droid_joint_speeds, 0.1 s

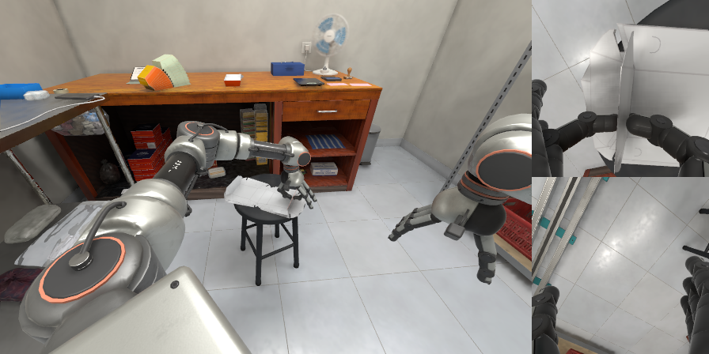R joints 100 13 -85 99 101 -96 -2, 544 12 731, 0 0 -100, 0 100 0, 126, tips 0 -75 145, 23 74 147, 0 74 147, -23 74 147. L joints 92 52 -110 78 100 -67 -44, 657 464 520, 5 -11 -99, -38 92 -12, 4, tips 0 15 128, 23 -81 144, 0 -7 128, -23 -85 142. Torso joints 342. Base. Camera 112 64 1090, 57 59 -56, 72 -69 0

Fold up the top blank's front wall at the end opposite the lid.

[0.00, 0.00, 0.00, 0.00, 0.00, 0.00, 0.00, 0.00, 0.000, 0.000, 0.000, 0.000, 0.000, 0.000, 0.000, 0.000, 0.000, 0.000, 0.000, 0.000, 0.21, 0.10, 0.10, 0.11, 0.02, -0.28, 0.03, 0.73, 0.000, 0.064, 0.001, 0.000, -0.031, -0.026, 0.000, -0.057, 0.001, 0.000, -0.030, -0.036, 0.001, 0.000, 0.000, 0.00]
